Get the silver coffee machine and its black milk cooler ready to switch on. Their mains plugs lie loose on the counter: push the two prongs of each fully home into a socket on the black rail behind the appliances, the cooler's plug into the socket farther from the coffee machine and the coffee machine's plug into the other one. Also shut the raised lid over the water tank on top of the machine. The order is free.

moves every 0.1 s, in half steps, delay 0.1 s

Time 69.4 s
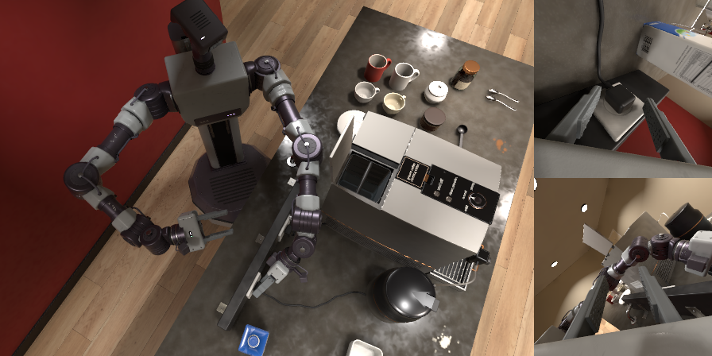C566 R477744326597486521525558422050e361742358 L494798283439561449470423443070e534746386

L532438533518502487500
L523436553515504476500
L515436579514506463496
L511434606508512452500
R503496506 L515428620502520446491
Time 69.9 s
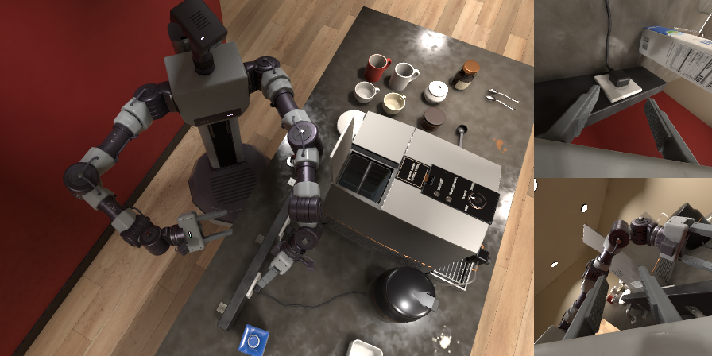C566 R477744326597486520525558422050e361742358 L500783293450576460458438434074e532728388

L519426624494528449500
L522422621488536458495
L526422617481544465500
L529420614475552465495
L530420613470558465500
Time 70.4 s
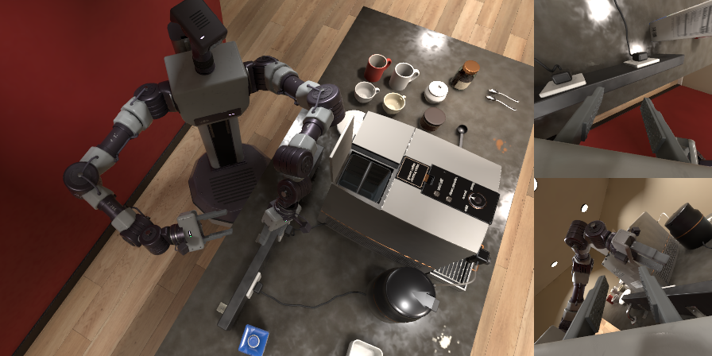C566 R477744326597486520525558422050e361742358 L504767318472588463427455448061e546707405

L531418611466562467495
L536418610463562467500
L540418605459558468495
L548416603457550470500
L554416600457540475494
